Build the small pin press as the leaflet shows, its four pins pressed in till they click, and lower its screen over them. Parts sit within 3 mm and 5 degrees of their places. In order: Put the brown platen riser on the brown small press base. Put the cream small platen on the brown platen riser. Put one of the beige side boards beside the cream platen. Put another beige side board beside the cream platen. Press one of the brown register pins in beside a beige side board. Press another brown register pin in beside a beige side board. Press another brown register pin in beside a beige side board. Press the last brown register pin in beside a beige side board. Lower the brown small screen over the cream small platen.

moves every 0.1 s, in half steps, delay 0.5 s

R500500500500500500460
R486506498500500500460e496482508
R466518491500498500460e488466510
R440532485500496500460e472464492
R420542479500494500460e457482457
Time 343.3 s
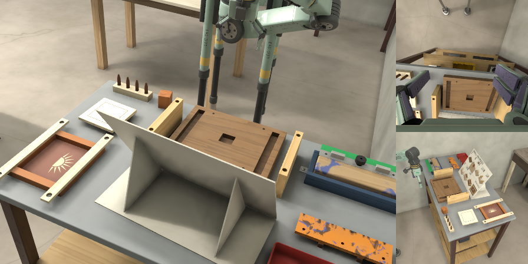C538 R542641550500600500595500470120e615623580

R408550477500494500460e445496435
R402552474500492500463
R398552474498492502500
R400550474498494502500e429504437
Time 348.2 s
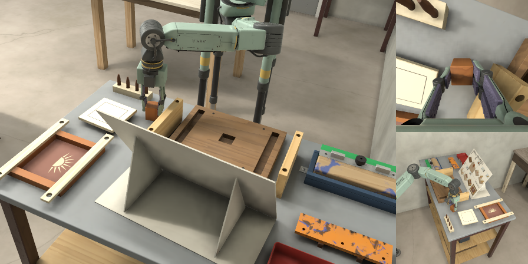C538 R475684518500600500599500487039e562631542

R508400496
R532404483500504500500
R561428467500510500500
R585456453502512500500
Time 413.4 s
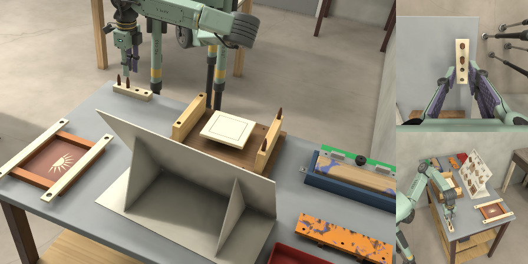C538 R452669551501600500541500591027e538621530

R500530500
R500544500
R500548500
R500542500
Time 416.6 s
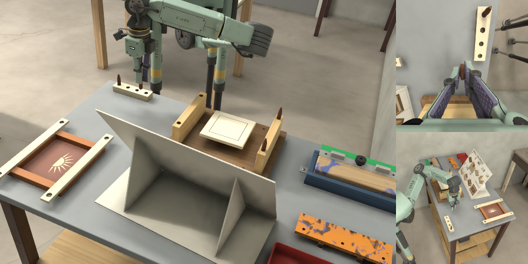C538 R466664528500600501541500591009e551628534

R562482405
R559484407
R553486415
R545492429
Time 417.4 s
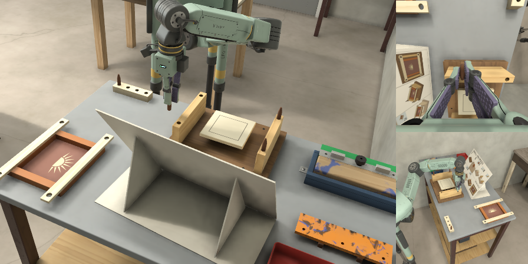C538 R490656490500600501540499591009e559626540

hold
hold
R500502500
R500504500
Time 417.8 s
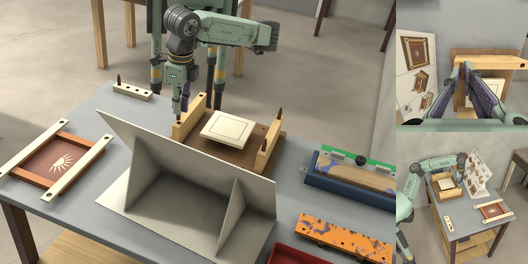C538 R496657481500600500540500591009e558627539

R500506500
R500508500
R500510500
R500512500e504494506
R500512500e506486510
R500510500e504484510
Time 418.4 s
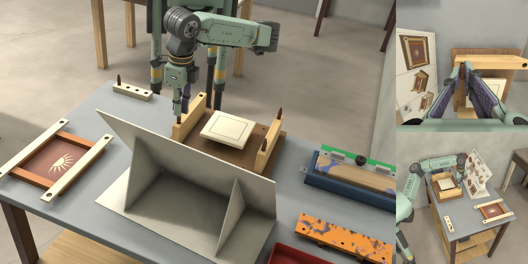C538 R496658480500600500540500591009e558628539

R500512500498500500500e504490508
R502514498
R500516498
R500516498
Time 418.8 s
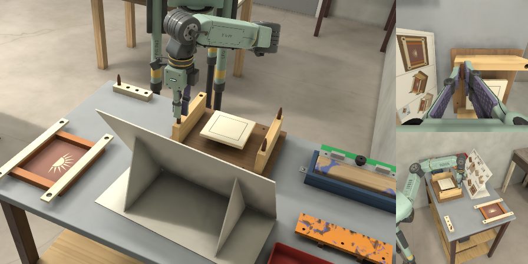C538 R496660480500600500540500591009e558628539

R500516500
R500518498
R500520498
R500524498
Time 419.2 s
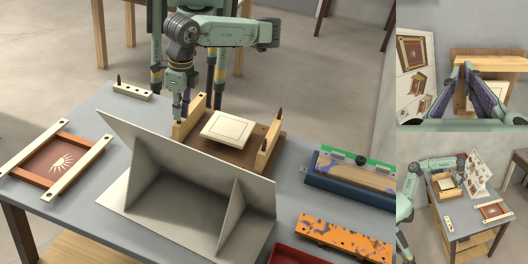C538 R496662480501600499540501591009e559626541

R500520498
hold
R500518498
hold
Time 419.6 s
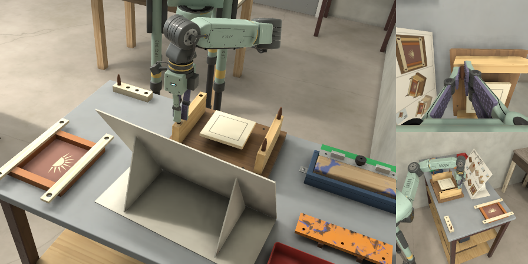C538 R496663480500600499540501591009e560626541

hold
R500510498
R500504498502500500515
R500502498
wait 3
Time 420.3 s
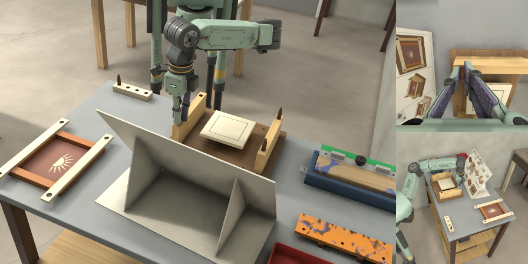C538 R496664480500600499540501591009e560627540

hold
R500496500
R500474500
R498452504
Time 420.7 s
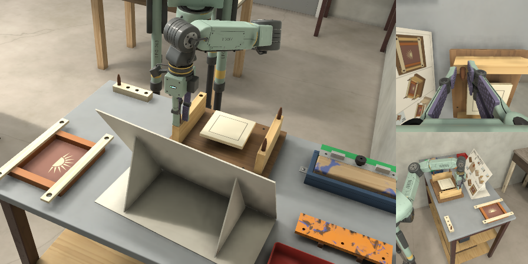C538 R496664480500600500540500591024e560627540

R486442522
R469446544500500500503
R451474567
R439506583
R435524591
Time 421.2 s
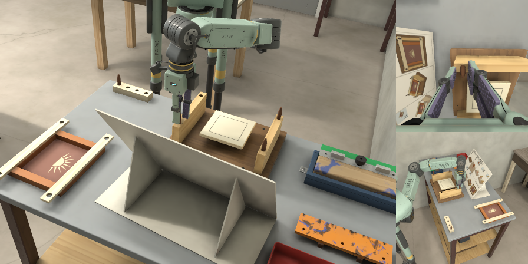C538 R496661480500600500540500591024e559626540

R432526595
R430524595
R430524597
R430524597
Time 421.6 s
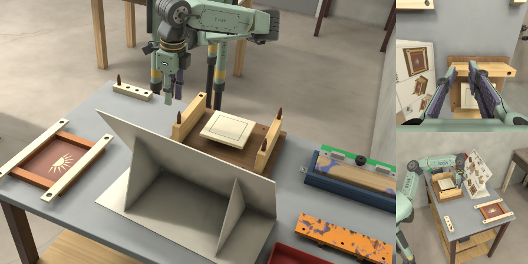C538 R489653490500600499540501591027e557620542

R430524597e468508471
R430524595e461514463
R430526595e449518457
R430524595e437514457
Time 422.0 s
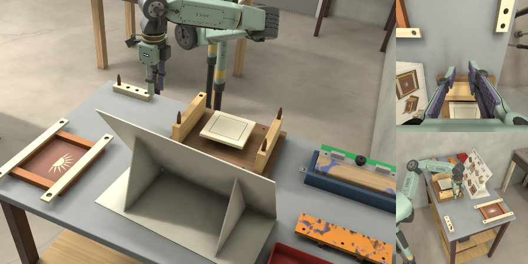C538 R475658509501600499540501592027e557619543

R433524593e433506463
R439522585e429514461
R445518575e431510467
R455514559e442504477
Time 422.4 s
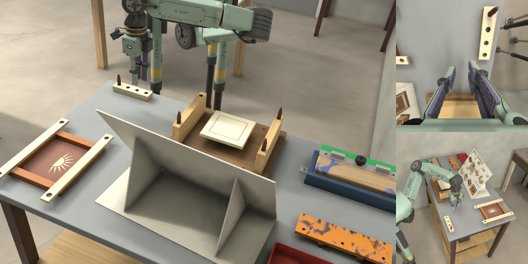C538 R461663529501600499540501592027e550618538

R467512543e456506483
R484506524e476512488
Re492508494
hold
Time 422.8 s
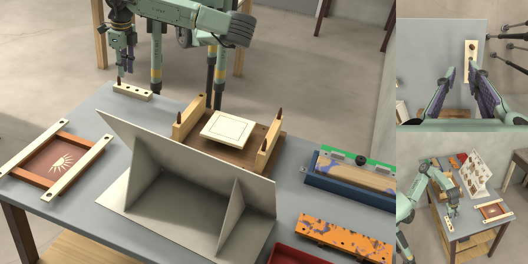C538 R448667547501600499540501591027e537620530

R500500500
R500504500
R500516500
R500530500
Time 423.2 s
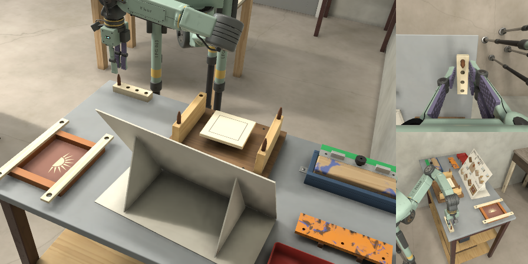C538 R442669555500600499540500592027e527621526

R500544500
R500548500
R500542500
R502532500
R500516500
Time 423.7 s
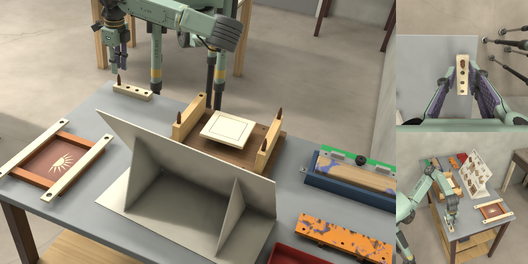C538 R442670555500600499540500592027e527622526

R500506500
hold
R500500500500500500473
hold
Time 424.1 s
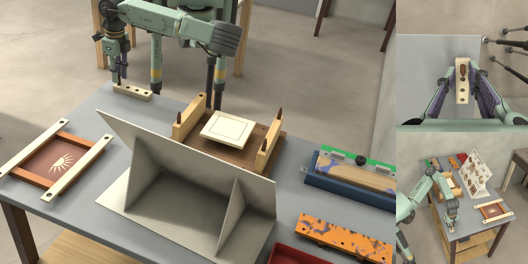C538 R442679555500600500540500591027e527625525

hold
hold
hold
hold
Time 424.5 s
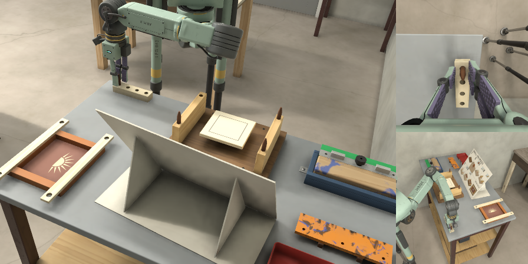C538 R442682555500600500540500591027e527626524

hold
hold
hold
hold
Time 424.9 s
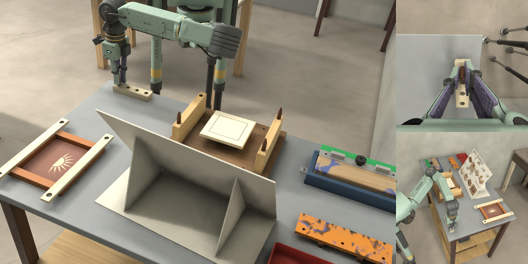C538 R442682555500600500540500591010e527626524

R500476500
R506452496
R534442483
R567452465
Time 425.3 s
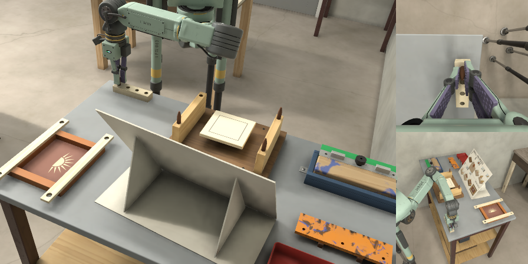C538 R442682555500600500540500591009e527626524

R589462451502500500500
R599468448
R601472444e605518548
R601474446e601496566
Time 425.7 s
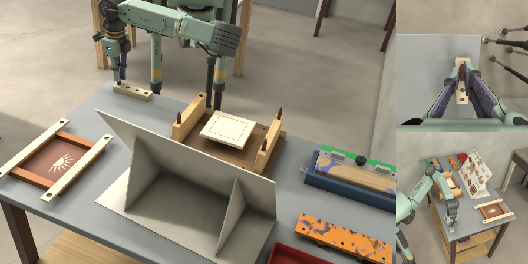C538 R443677555500600500540500591009e527625525

R603474446e599482582
R601474446e585490577
R601472444e577486581
R599472446e563492573
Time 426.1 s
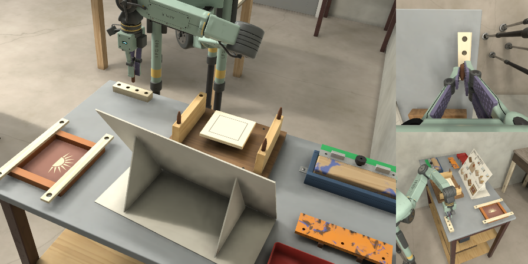C538 R459668546499600500540500591009e546628530

R601472446e553484577
R599474446e543490567
R591480449e531482563
R579486457e523486550
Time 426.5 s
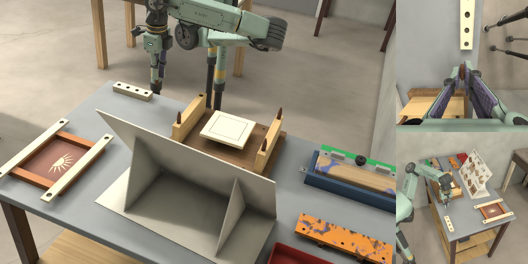C538 R479663535499600500540500591009e566628545

R557500469e516498530
R532514481
R512516490
hold
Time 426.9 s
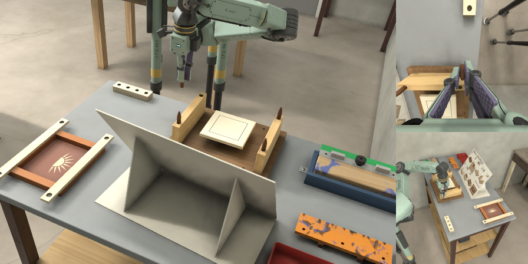C538 R500657524499600501540500591009e577626561

hold
hold
hold
R500502500498500500500
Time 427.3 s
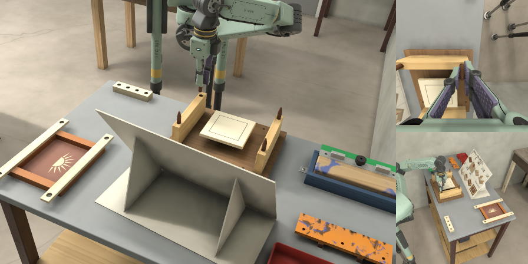C538 R512657517500600500540500591009e581625568

R500504500
R500508500498500498500
R500510500
R500510500
R500510500
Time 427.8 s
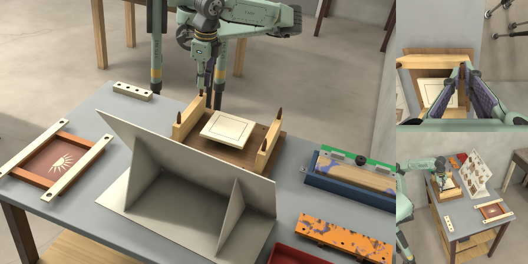C538 R513657517500600500540500591009e581626568

R500512500
R500512500
R500512500
R500514500
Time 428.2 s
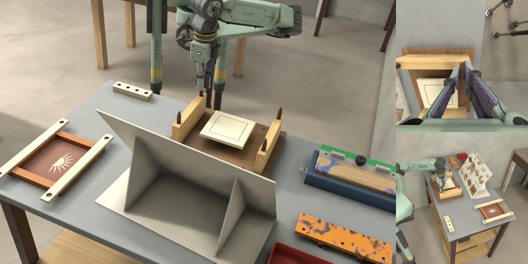C538 R513659517501600499540501591009e581626568

R500516500
R500516500
R500516500
R500518498
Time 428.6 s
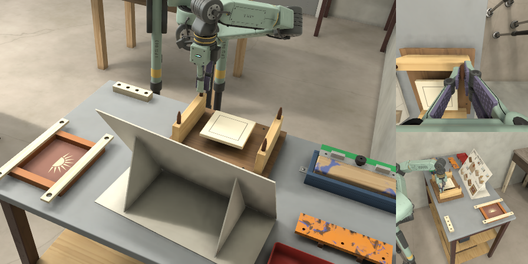C538 R513661517501600499540501591009e582627568

R500522498
R500520500
R500518500
hold
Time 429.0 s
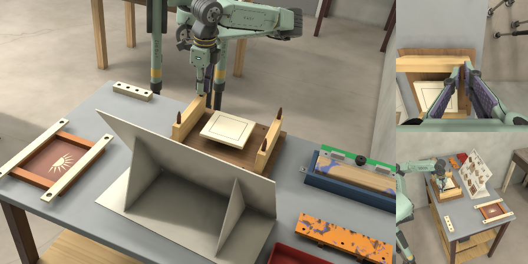C538 R513663517501600498540501591009e582628568

hold
R500510498
R500504498502500500515
hold
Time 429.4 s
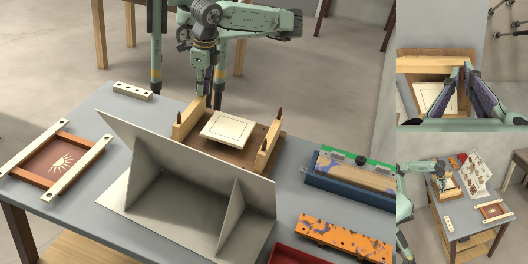C538 R513664517501600498540501591008e583629568

R500502500
hold
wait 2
R500496500
R498478500
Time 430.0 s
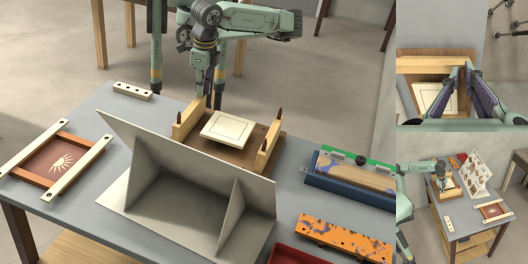C538 R513665517501600499540500592015e582629568

R496456498
R486440488498492500500
R470438476500484500518
R445464457500470500500
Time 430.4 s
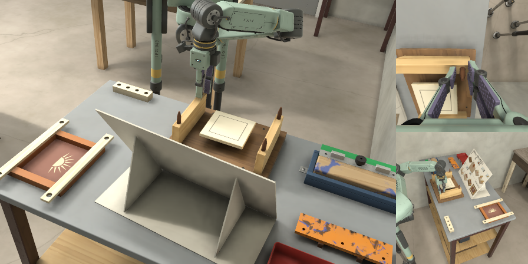C538 R513664517501600499540500592024e583629568

R425496441500460500500
R417518433498454500500
R415524431498452502500e435496425
R415528433498452502500e433508423
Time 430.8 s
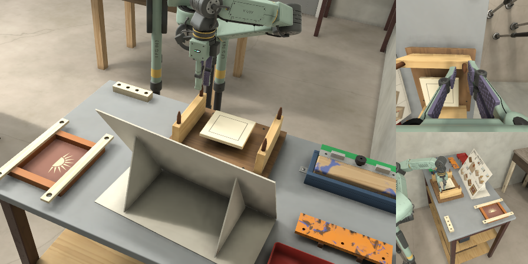C538 R511655515501600498537501593024e580625567

R415532433498452502500e429508429
R417532435498454500500e427520431
R417530435498454502500e425524433
R417532433498454502500e421516443
